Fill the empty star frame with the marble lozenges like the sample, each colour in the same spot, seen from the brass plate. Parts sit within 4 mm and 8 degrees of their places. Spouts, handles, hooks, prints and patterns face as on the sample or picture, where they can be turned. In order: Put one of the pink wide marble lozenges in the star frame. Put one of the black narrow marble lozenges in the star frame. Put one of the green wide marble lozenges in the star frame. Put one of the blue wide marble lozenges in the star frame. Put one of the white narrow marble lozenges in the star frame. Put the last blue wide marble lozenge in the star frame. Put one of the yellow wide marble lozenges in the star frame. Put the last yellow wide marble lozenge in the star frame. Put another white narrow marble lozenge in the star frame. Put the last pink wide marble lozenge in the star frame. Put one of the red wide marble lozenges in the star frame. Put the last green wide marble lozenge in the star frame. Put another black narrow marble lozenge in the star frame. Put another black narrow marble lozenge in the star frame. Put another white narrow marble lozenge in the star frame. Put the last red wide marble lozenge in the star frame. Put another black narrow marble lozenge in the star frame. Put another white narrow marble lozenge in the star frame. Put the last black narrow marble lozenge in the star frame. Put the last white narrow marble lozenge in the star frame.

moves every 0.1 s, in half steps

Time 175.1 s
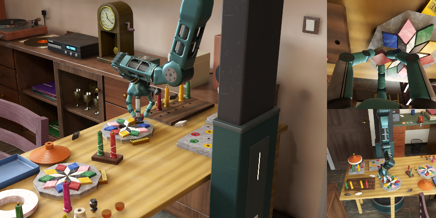C522 R476680690500600500411500455032t500474652i518510651m477513652e512619643

R499508494
R499512494
R500512497
R501510498
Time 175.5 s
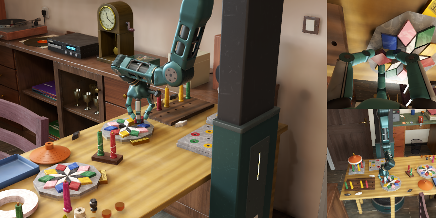C522 R476682690500600500411500454032t500474652i518510651m477513652e513619642

R500508500
hold
R500502500i494497498m512494495
hold
